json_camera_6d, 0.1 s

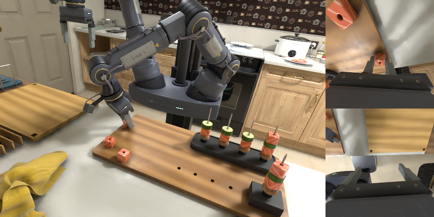R -325 -258 769, -9 88 47, -94 -24 26, 110. L -126 50 714, 23 71 66, -62 -42 66, 30. Base. Camera 421, 9 -88 -46
{"right": {"position": [-0.325, -0.258, 0.769], "rotation": [-0.342, 0.411, -0.845, -0.935, -0.236, 0.264], "gripper": 0.110}, "left": {"position": [-0.126, 0.050, 0.714], "rotation": [-0.747, 0.568, -0.345, -0.622, -0.416, 0.664], "gripper": 0.030}, "base": [0.000, 0.000, 0.000]}

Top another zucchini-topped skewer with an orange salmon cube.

{"right": {"position": [-0.325, -0.258, 0.769], "rotation": [-0.342, 0.412, -0.845, -0.935, -0.238, 0.263], "gripper": 0.110}, "left": {"position": [-0.126, 0.049, 0.714], "rotation": [-0.747, 0.564, -0.350, -0.623, -0.411, 0.666], "gripper": 0.027}, "base": [0.000, 0.000, 0.000]}
